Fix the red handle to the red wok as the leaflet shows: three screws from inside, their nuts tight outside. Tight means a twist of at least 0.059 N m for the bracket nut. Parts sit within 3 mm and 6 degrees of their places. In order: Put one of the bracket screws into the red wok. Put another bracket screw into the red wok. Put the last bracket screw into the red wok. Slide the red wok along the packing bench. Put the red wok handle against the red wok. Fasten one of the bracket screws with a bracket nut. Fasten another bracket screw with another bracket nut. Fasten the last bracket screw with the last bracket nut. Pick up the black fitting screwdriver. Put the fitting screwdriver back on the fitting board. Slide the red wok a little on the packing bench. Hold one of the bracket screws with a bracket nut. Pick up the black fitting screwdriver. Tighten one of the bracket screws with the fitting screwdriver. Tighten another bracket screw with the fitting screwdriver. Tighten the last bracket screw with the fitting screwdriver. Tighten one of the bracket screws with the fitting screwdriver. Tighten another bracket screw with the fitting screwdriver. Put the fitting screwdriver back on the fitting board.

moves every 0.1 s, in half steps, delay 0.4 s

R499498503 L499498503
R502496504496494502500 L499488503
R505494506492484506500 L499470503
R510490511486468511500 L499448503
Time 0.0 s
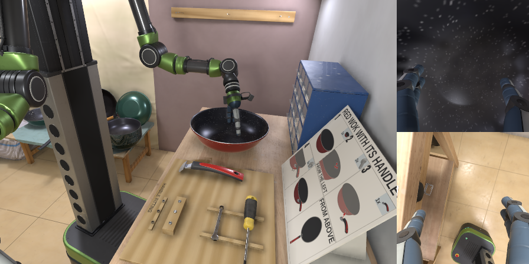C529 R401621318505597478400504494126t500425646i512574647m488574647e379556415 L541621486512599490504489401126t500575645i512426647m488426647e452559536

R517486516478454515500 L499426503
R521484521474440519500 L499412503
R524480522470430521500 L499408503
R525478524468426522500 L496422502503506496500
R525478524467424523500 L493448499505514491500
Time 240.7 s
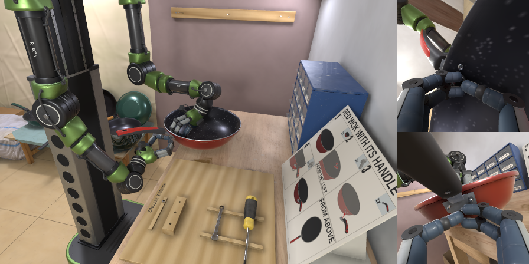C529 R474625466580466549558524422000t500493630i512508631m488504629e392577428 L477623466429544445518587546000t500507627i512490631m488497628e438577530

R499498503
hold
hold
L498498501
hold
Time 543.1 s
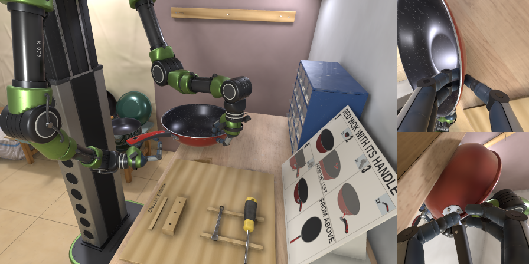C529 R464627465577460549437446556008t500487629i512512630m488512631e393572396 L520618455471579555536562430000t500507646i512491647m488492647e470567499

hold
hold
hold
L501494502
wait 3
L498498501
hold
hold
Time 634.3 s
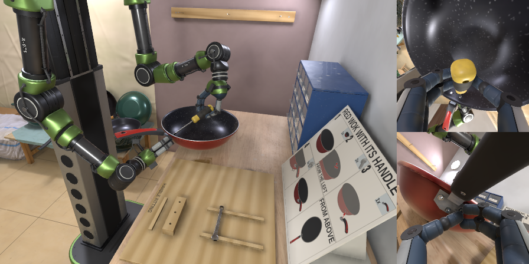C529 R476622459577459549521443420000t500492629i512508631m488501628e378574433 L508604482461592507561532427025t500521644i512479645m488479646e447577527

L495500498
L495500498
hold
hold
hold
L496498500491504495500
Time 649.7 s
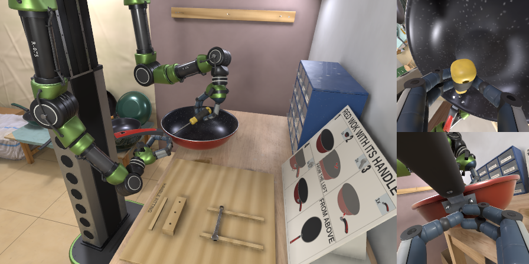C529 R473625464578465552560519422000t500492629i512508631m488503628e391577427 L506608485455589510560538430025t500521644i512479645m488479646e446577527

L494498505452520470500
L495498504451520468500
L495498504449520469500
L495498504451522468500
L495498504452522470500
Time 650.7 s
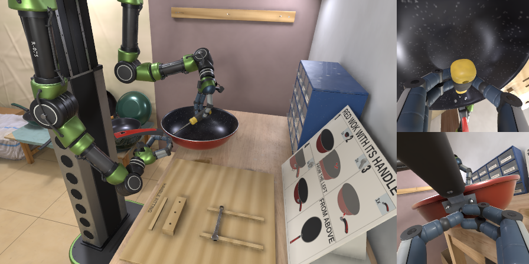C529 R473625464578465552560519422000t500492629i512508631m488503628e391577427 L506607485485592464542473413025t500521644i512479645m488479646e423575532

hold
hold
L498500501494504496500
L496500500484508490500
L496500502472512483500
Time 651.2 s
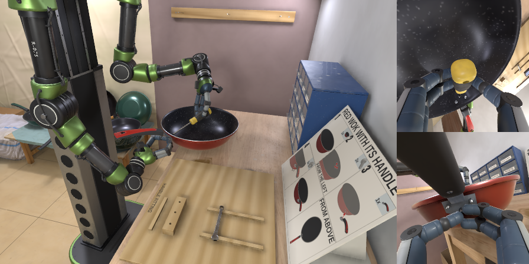C529 R473625464578465552560519422000t500492629i512508631m488503628e391577427 L506607485492587451533456417025t500521644i512479645m488479646e419574530

L495502503463516478500
L495502504457518474500
L497502504455520471500
L497502504452520470500
L497502504452522470500
L497504504453520472500
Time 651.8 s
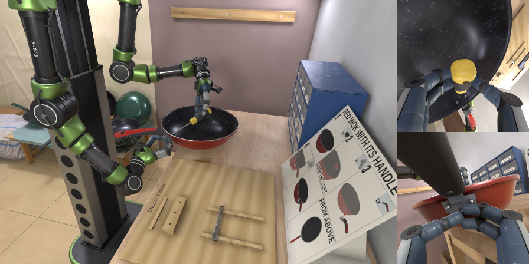C529 R473625464578465552560519422000t500492628i512508631m488503628e391577427 L506608485495581441525444421025t500521644i512479645m488479646e418574528

L499504503455520471500
L499502503457518472500
Rt500505498i500491494 L499502503462518476500
L498500501474512484500
L498500501
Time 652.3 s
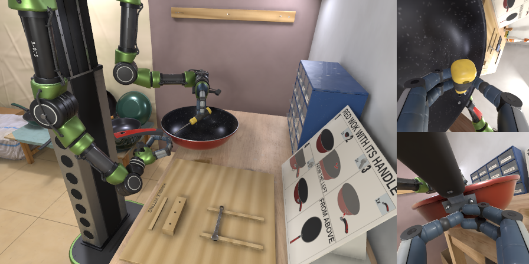C529 R473625464578465552560519422000t500492628i512508631m488503628e391577427 L506608486499558419500419442025t500521644i512479645m488479646e422575526

hold
hold
hold
hold
hold
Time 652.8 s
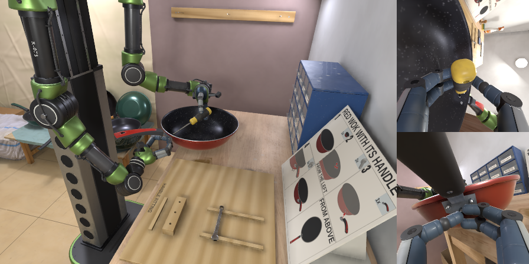C529 R473625464578466552560519422000t500492629i512508630m488503628e391577427 L506608486498538408483409463025t500521644i512479645m488479646e429576527

L497500499504500503500
L497498499507498505500
L497498499510496506500
L497498499510496506500
L501496502507496505500
L504496505
L507494505
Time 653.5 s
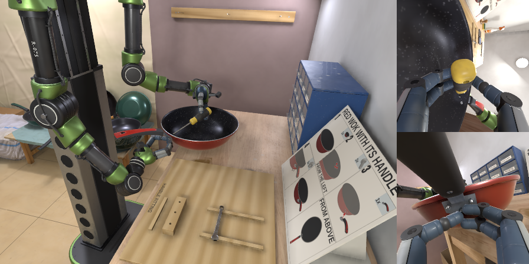C529 R473625464578465552560519422000t500492629i512508630m488503628e391577427 L506608486498539408483409462025t500521644i512479645m488479646e429576527

L508494507
hold
hold
hold
hold
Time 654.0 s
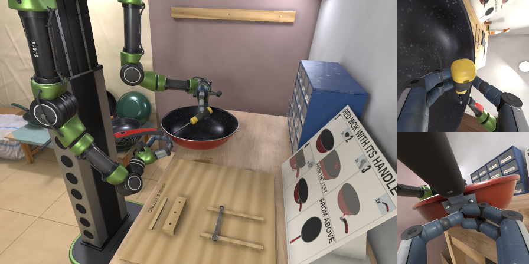C529 R473625464578465552560519422000t500492629i512508630m488503628e391577427 L506607486498543410487410457025t500521644i512479645m488479646e428576527

L501498502506498504500
L504496503512494507500
L503494501522490514500
L502494499528486517500
L501496497538482524500
L500496496545480529500
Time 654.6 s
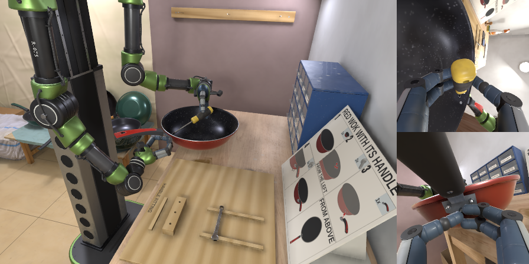C529 R473625464578466552560519422000t500492629i512508631m488503628e391577427 L507607487498544410488411456025t500521644i512479645m488479646e429576527

L500496496551476533500
L500494496557474535500
L501494497558474537500
L501496497558474537500
L503496496558472537500
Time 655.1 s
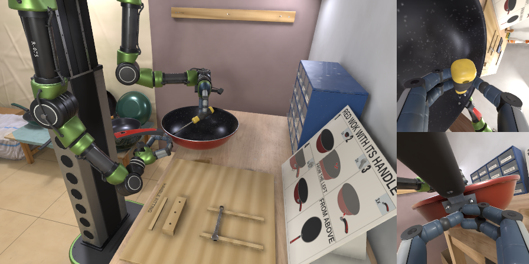C529 R473625464578465552560519422000t500492629i512508631m488503628e391577427 L508607487499565424506424435025t500521644i512479645m488479646e424575526

L503496496559472536500
L503496496559472536500
L503498496559472536500
L501500497558472537500
L501498497558474537500
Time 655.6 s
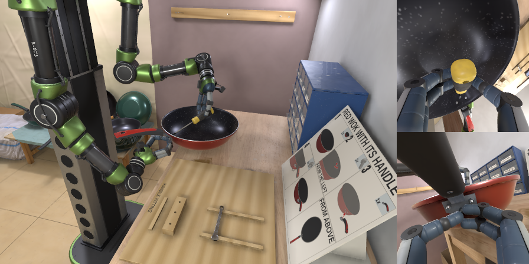C529 R473625464578465552560519422000t500492629i512508631m488503628e391577427 L508607486489589455535461415025t500521644i512479645m488479646e422575530

L502498499554476534500
L502498499550478529500
L502498499541480525500
L499498498534484519500
L497498499522490514500
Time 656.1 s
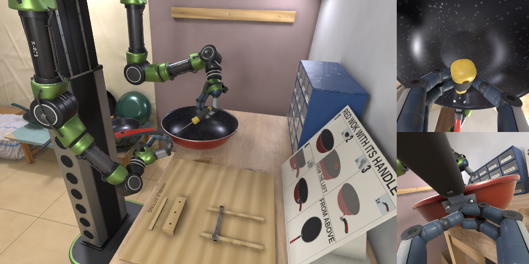C529 R473625464578466552560519422000t500492629i512508631m488503628e391577427 L508608487470595490555509417025t500521644i512479645m488479646e434577531

hold
hold
hold
hold
L496496497
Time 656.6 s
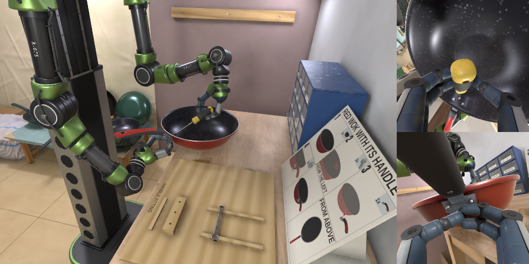C529 R473625464578466552560519422000t500492629i512508631m488503628e391577427 L508608487456589509561537430025t500521644i512479645m488479646e446577527

L495492494
L492492493
L493496495
L492500497
hold
L495500498
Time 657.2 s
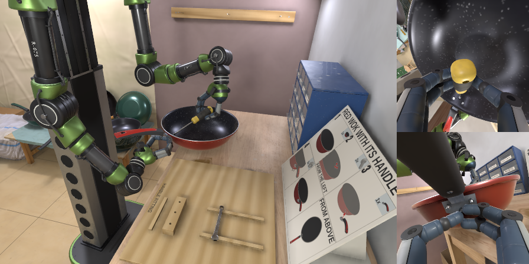C529 R473625464578466552560519422000t500492629i512508631m488503628e391577427 L508607486455589510561538430025t500521644i512479645m488479646e447577527

L495500498t500474489i500524490
L495500498
L495500498
hold
hold
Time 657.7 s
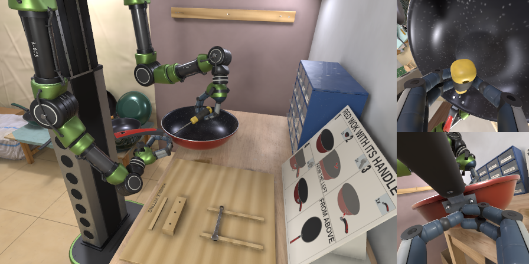C529 R473625464578466552560519422000t500492629i512508631m488503628e391577427 L507607486455589510561538430025t500521644i512479645m488479646e447577527

hold
L496500500
hold
hold
hold
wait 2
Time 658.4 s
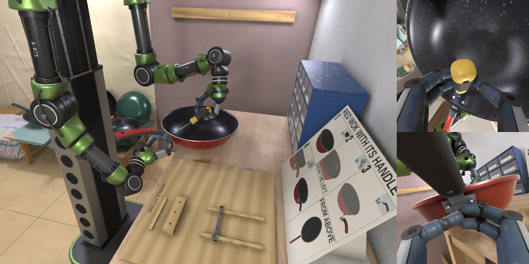C529 R473625464578466552560519422000t500492629i512508631m488503628e391577427 L506608485455589510561538430025t500521644i512479645m488479646e446577527

L496498500
hold
hold
L497500499
hold
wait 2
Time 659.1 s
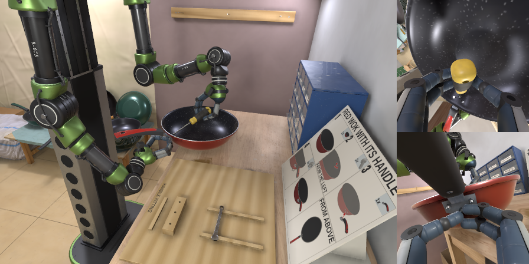C529 R473625464578466552560519422000t500492629i512508630m488503628e391577427 L506608485455589510561538430025t500521644i512479645m488479646e446577527

L496498500491504495500
L494498501484508490500
L492498502472512483500
L493498503462516476500
L493498503453520472500
L493498503452520470500
L493498503449520469500
